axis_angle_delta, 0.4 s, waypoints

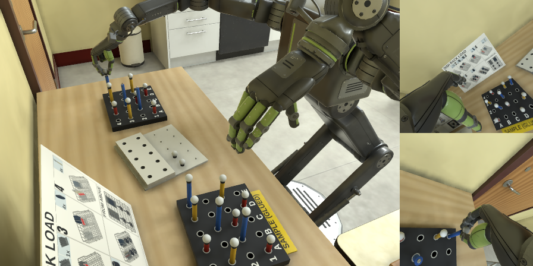R 658 -424 128, -1 0 -100, 87 -49 -1, 5, tips 15 36 124, 24 56 125, 7 57 125, -10 43 56, -22 42 51. L 477 369 360, 0 0 -100, -100 0 0, 96, tips 15 12 123, 21 -106 124, 4 -106 125, -13 -107 122, -28 -104 102. Base. Camera 737 717 678, -30 -73 -61, -93 38 0

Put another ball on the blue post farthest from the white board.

right position: 0.0 -0.1 -0.4; rotation: -0.15 0.19 0.97 0.5; gripper: 0.0; thumb: 0.0 0.7 -0.2; index: 0.0 -0.2 -0.1; middle: 0.0 -0.4 -0.2; ring: 0.0 0.0 0.0; little: 0.0 0.0 0.0
left position: 0.0 0.0 0.0; rotation: 0.14 -0.99 0.03 0.1
base: 0.0 0.0 0.0
